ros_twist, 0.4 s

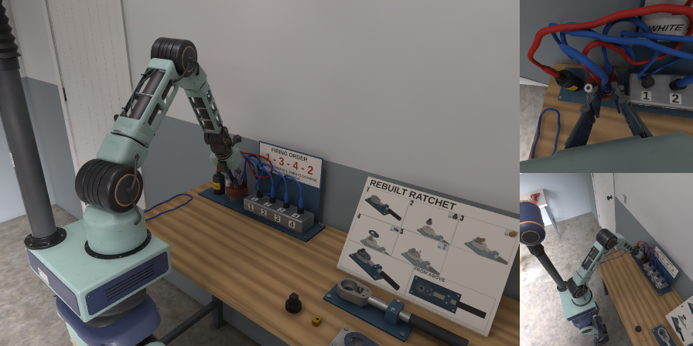R 642 202 125, 54 21 -81, 34 -94 -2, 24. Base. Camera -338 -742 737, 70 59 -40, 65 -76 1

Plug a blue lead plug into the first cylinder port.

twist: {linear: {x: -0.005, y: -0.002, z: 0.007}, angular: {x: 0.00, y: 0.00, z: 0.00}}
gripper: {position: 0.024}
cmd_vel: {linear: {x: 0.000, y: 0.000}, angular: {z: 0.000}}
